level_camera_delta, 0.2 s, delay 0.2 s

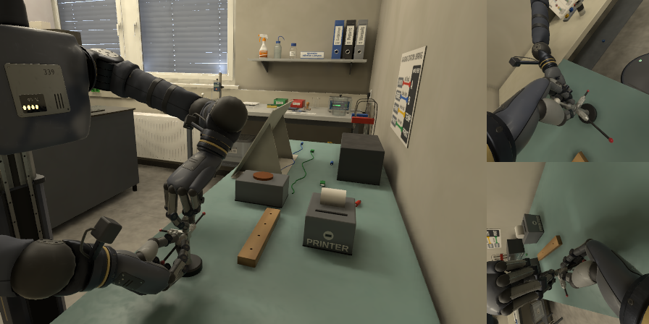R -117 315 495, 29 0 96, 68 71 -21, 4, tips 14 36 124, 24 54 125, 7 56 124, -10 43 56, -22 42 51. L -106 282 528, 1 100 2, 67 -2 74, 5, tips 15 -36 124, 24 -58 126, 6 -56 125, -10 -42 56, -22 -42 51. Camera 1244, 1 29 96, 100 -2 0

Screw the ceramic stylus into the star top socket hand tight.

R500502499500500500496t501514495i498493497m500497499r500500500l500500500 L500500501499419499505t500503500i500499500m500499500r500500500l501501501
